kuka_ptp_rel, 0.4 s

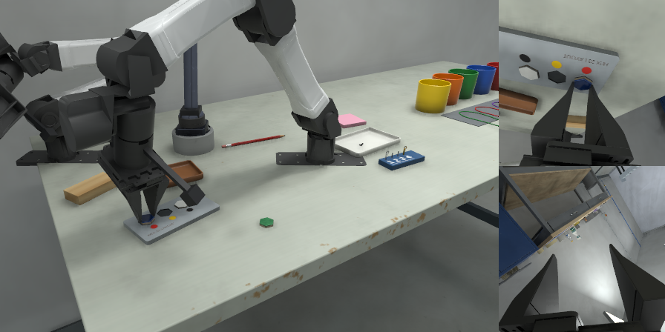R joints -45 -78 166 24 41 8, 264 -315 123, 96 11 -24, 0 91 42, 75. L joints 47 36 78 66 69 -87, 333 -19 24, -26 -24 -94, 72 -69 -2, 22. Camera 869 185 374, -90 -5 -44, -5 100 -1

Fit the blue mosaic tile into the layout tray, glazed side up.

L: PTP_REL {A1 0.00, A2 0.37, A3 0.00, A4 -0.13, A5 -0.23, A6 -0.24}
L: GRIP(20.9)
